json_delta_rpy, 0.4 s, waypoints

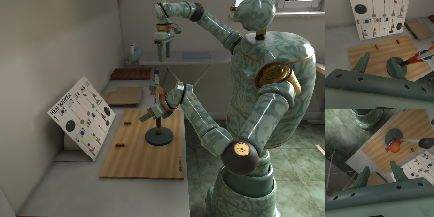R 465 -130 401, 0 0 -100, 45 89 0, 60. L 525 162 243, 66 -38 -64, -50 -87 0, 57. Base. Camera 411 940 713, 6 -87 -49, -100 -5 -3

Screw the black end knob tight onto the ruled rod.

{"done": true}
